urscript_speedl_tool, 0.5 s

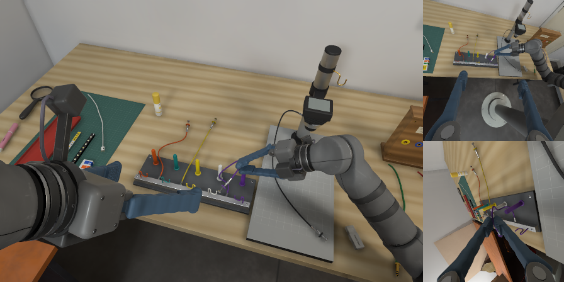R 88 631 462, -77 57 29, 49 81 -31, 3. L -85 352 222, 37 74 56, 90 -14 -42, 124. Camera 746, 0 75 66, 100 -1 0

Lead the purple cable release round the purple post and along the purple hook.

speedl(in_tool([-0.008, 0.152, -0.061, -0.01, -0.09, -0.06]), a=5) # right
rq_move(255) # right
speedl(in_tool([0.000, 0.000, 0.000, 0.00, 0.00, 0.00]), a=5) # left
rq_move(0) # left
